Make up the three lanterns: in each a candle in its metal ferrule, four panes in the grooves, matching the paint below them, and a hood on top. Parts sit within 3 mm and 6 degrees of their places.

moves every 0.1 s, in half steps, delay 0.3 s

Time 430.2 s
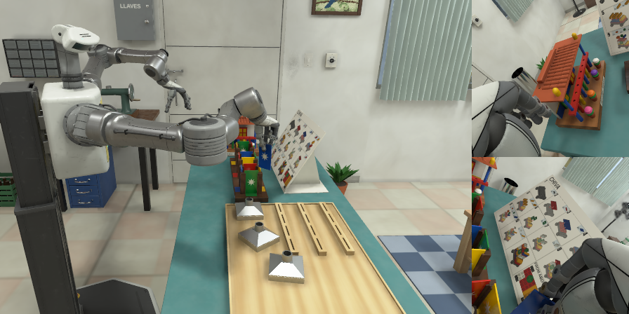C521 R531606554506600507561490579000t517543634i526557636m507557635r489546560e484565443 L432597663500600500425500434103t509510633i525388635m506387635r489387631e334539684

R474484606502464499500t501516494
R474484606502464499500t501515494
R474484606502466499500t501515494m500493497
R472484607502468499500t500515494
R474484606502468499500t500516494e505494610
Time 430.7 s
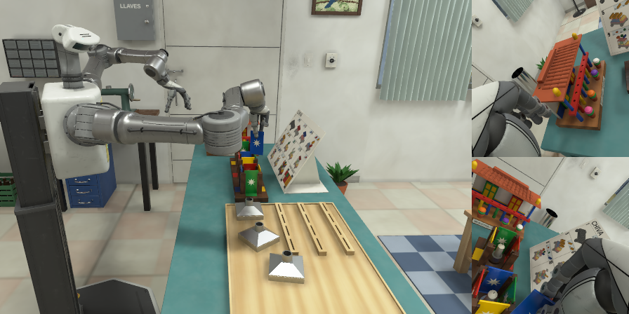C521 R524602582503600509531490594000t517543634i526557636m506557635r489546560e493567466 L432597663500600500425500434103t509510633i525388635m506387635r489387631e334539684

R474484606502470499500t500516495e498490614
R474490606502472499500t500516495
R474504601502474499500t500516494
R478530589502482499500t500516494
R483554567t500516494
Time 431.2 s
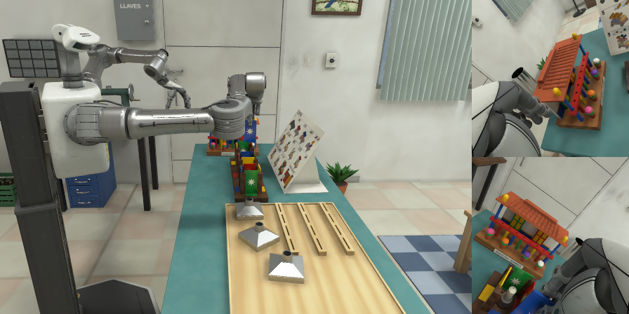C521 R518599611500600510503490599000t517543635i526557636m507557635r489546560e496565494 L432598663500600500425500434103t509510633i525388635m506387635r489387631e334538684

R490560537t500516494
R496550509t500516494
R500528496t500516494
Rt500516494
Rt500516494
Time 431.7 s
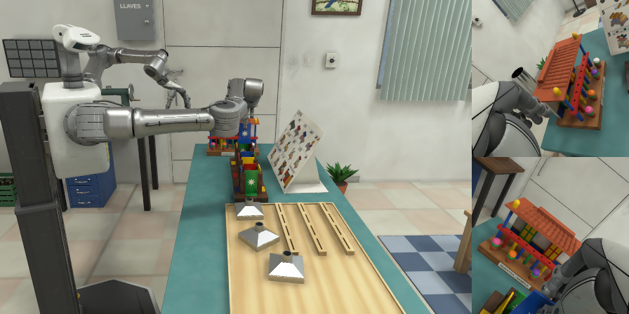C521 R514609630499600510492490599000t517543635i526557636m507557635r489546560e493570516 L432598664500600500425500434103t509510633i525388635m506387635r489387631e334538684

Rt500516494
Rt500516494
Rt500516494
Rt500516494
R500496493t500516494
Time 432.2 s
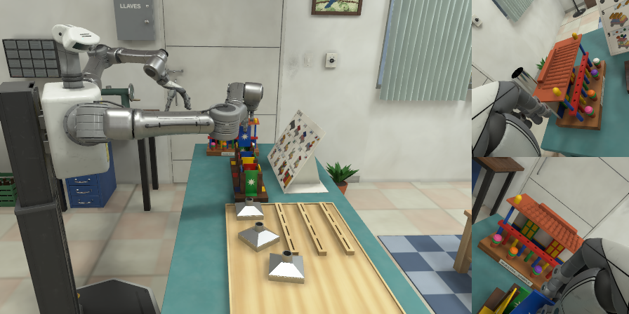C521 R514612630499599510492490599000t517543635i526557636m507557635r489546560e493573516 L432597663500600500425500434103t509510633i525388635m506387635r489387631e334538684

Rt500516494
Rt500516494
Rt500516494
Rt500516494
R500500496t500515494
R499502494499502498500t500515494
R499504494501502497500t500516494
Rt500516494
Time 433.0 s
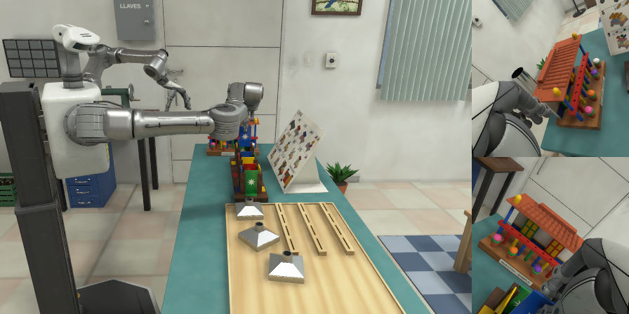C521 R514612629499599510492490599000t517543635i526557636m507557635r489546560e493573515 L432597663500600500425500434103t509510633i525388635m506387635r489387631e334538684

Rt500516494
Rt500516494
R498498497t500516494
Rt500516494
Rt500516494
R500500496501500502500t500516494
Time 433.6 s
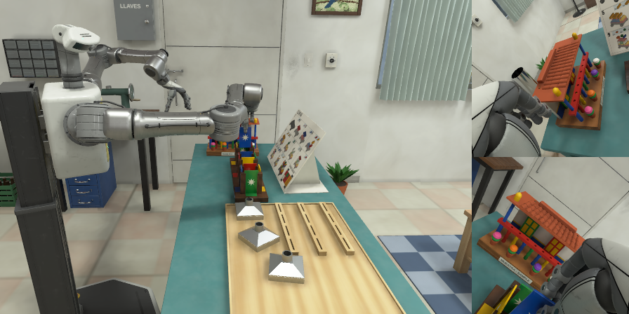C521 R514613629501599510493490599000t517543634i526557636m507557635r489546560e493573515 L432597663500600500425500434103t509510633i525388635m506387635r489387631e334538684

R500508496t500516494
R500510496t500516494
R499506498t500516494
Rt500516494
R498498497t500515494
Rt500515494
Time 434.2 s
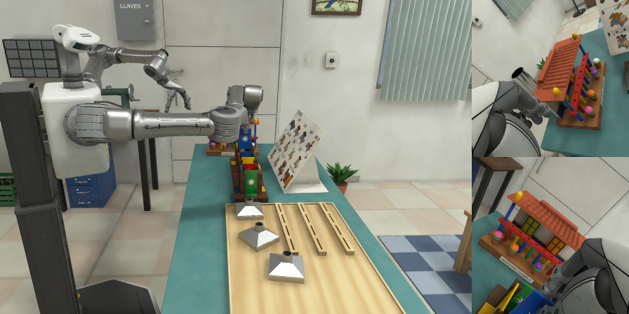C521 R514614629500599511493489599000t517543634i526557636m507557635r489546560e493575514 L432597663500600500425500434103t509510633i525388635m506387635r489387631e334538684

R500506496t500515494e500496507
R498526497t501516495e499508506
R498546497t501516495
R498558497t501516495
R501560497t501516494
R498560497t501516494
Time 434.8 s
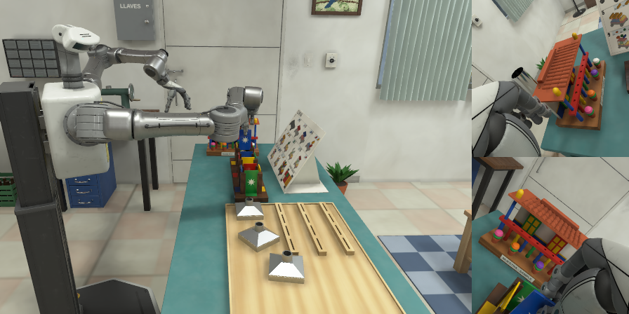C521 R514617629500599511493489599000t517542634i526557636m507557635r489546560e493575514 L432597663500600500425500434103t509510633i525388635m506387635r489387631e334539684

R498552497t501516494
R498540497t500515494m499493496
R498524497t500509497i499495498m499496498
R498510497t500502500i500499500m500499500
R500502496t500499500i500501500m500501500
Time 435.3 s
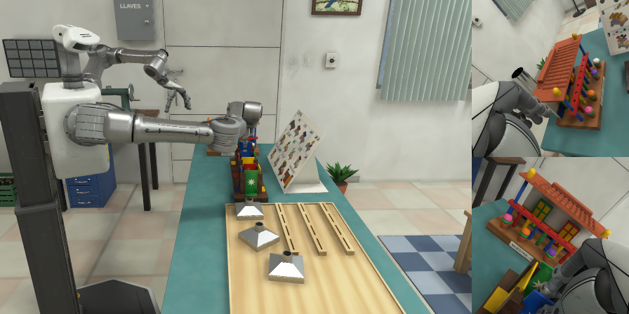C521 R514632629500599511493489599000t517543634i526557636m507557635r489546560e492584514 L432597663500600500425500434103t509510633i525388635m506387635r489387631e334539684

hold
Rt500499499i499501499m500501499
Rt500499500
R498498497t499496500i500504500m500504500
Rt499493500i500508500m500508500r500498504
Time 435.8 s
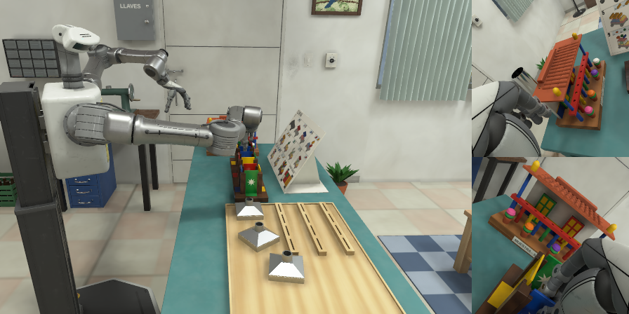C521 R514636629500599511493489599001t517541635i526559636m507559636r489546560e492586515 L432597663500600500425500434103t509510633i525388635m506387635r489387631e334539684

Rt499493500i500509500m500508500r500497507
Ri500505500r500497507
Rr500499506
R499492498r500500504
R498472497r500501503
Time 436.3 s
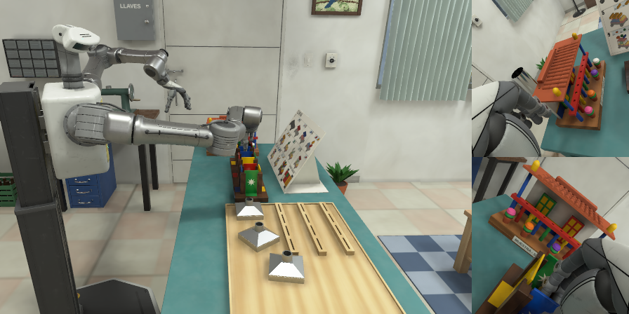C521 R514636629500599511493489599015t516535634i526566635m507566635r489544564e492586514 L432597663500600500425500434103t509510633i525388635m506387635r489387631e334539684

R499450491t500498500i500502500m500502500
R501428476t499495500i500505500m500505500r500500501e511458484
R507424451t499492500i500508500m500507500
R510446418
R514478394
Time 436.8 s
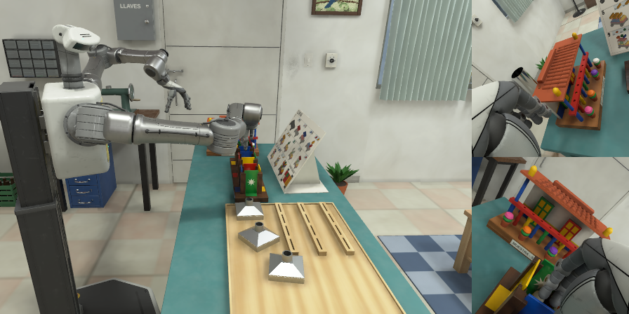C521 R514633629500599511493489599019t516533634i526568636m507568635r489544570e492584514 L432598663500600500425500434103t509510633i525388635m506387635r489387631e334539684

R517498383498502501500
R517508383
R515512384e499502404
R515510384e494496403
R516510382
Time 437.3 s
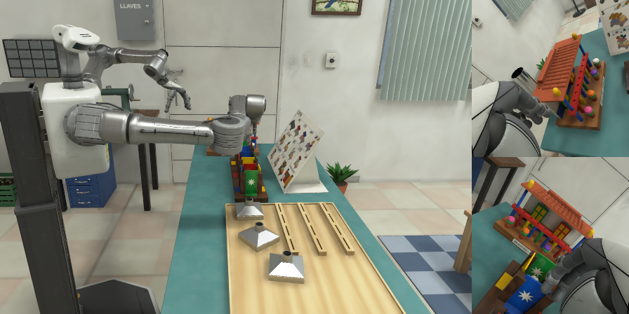C521 R517620611501599511493489599035t514525634i526576636m507576635r489543571e496578493 L432597663500600500425500434103t509510633i525388635m506387635r489387631e334539684

R516512382
R517512383497500502500
R517512383
R515510384
R515510384e468484419
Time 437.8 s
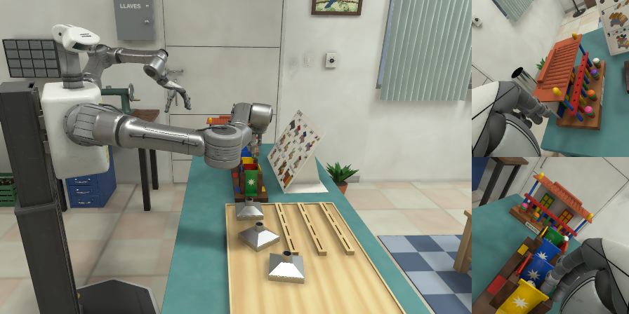C521 R521623578501599511494489599035t514525634i526576636m507576635r489543571e493578466 L432597663500600500425500434103t509510633i525388635m506387635r489387631e333539684

R515510384 Le506502501
R517512383
R518510385
R515512384497500502500
R516510386
